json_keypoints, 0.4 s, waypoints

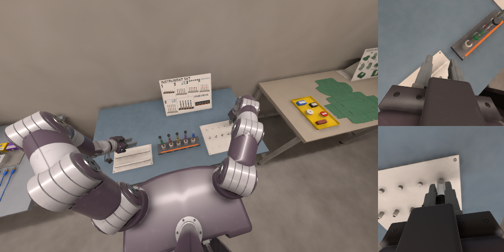R 498 -485 49, 0 0 -100, 0 -100 0, 18. L 421 248 179, 43 -52 -74, -76 -65 1, 34. Base. Camera 11 -16 886, 53 -12 -84, -23 -97 0
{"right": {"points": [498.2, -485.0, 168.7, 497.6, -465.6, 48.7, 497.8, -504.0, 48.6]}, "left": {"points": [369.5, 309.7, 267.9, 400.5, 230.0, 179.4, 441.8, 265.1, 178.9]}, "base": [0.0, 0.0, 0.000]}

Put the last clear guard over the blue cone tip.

{"right": {"points": [496.0, -477.1, 186.6, 496.1, -467.6, 66.6, 496.0, -488.0, 66.7]}, "left": {"points": [368.8, 310.2, 267.5, 400.6, 230.6, 179.2, 441.6, 266.1, 178.7]}, "base": [0.0, -0.3, 0.000]}
